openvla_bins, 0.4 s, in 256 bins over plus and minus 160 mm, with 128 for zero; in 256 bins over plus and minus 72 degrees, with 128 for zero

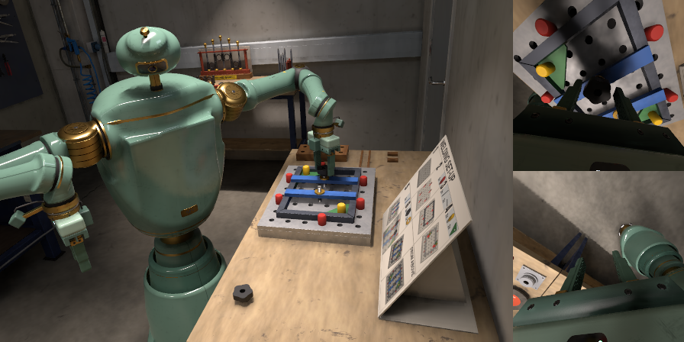R -384 194 872, 11 90 41, -59 -28 76, 50. L 224 -8 1308, 10 90 42, 48 33 -82, 58. Base. Camera 674, -10 -90 -42

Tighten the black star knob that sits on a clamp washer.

128 128 128 128 128 128 115 128 128 128 128 126 127 88 128 128 128
